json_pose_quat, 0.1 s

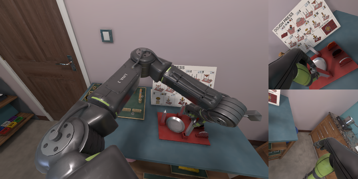R 423 -296 251, 0 0 -100, 100 0 0, 96, tips 15 -12 123, 21 106 124, 4 106 125, -13 107 122, -28 104 102. L 473 109 159, 0 0 -100, -72 -69 0, 4, tips 16 -31 124, 16 -56 126, 7 -45 63, -10 -42 56, -22 -42 51. Base. Head 51 38. Camera 77 65 575, 50 61 -62, 77 -63 0
{"right": {"position": [0.423, -0.296, 0.251], "rotation": [0.001, -0.707, -0.707, 0.000], "gripper": 0.096, "thumb": [0.015, -0.012, 0.123], "index": [0.021, 0.106, 0.124], "middle": [0.004, 0.106, 0.125], "ring": [-0.013, 0.107, 0.122], "little": [-0.028, 0.104, 0.102]}, "left": {"position": [0.473, 0.109, 0.159], "rotation": [0.001, 0.919, -0.394, 0.000], "gripper": 0.004, "thumb": [0.016, -0.031, 0.124], "index": [0.016, -0.056, 0.126], "middle": [0.007, -0.045, 0.063], "ring": [-0.010, -0.042, 0.056], "little": [-0.022, -0.042, 0.051]}, "base": [0.000, 0.000, 0.000], "head": [0.886, 0.665]}

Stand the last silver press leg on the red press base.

{"left": {"position": [0.473, 0.112, 0.159], "gripper": 0.000, "thumb": [0.020, -0.059, 0.113], "index": [0.021, -0.029, 0.112], "ring": [-0.011, -0.042, 0.057], "little": [-0.021, -0.041, 0.052]}}
